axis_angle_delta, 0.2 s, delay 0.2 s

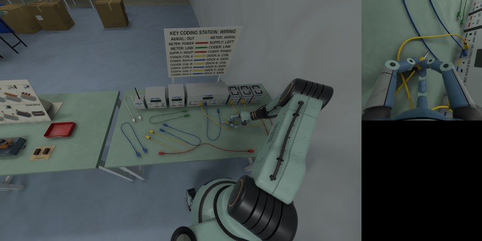R 444 -249 25, 30 67 -68, 93 -5 36, 6, tips 0 -14 145, 3 2 140, -12 9 146. Base. Head -11 56. Camera 40 196 767, 54 -11 -83, -19 -98 0

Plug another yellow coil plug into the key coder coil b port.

position: 3.1 2.0 3.6; rotation: 0.13 0.07 -0.99 19.7; gripper: 0.0; thumb: 0.0 0.8 -0.4; index: 0.1 0.1 0.1; middle: 1.0 -1.4 -0.8
base: 0.0 0.0 0.0
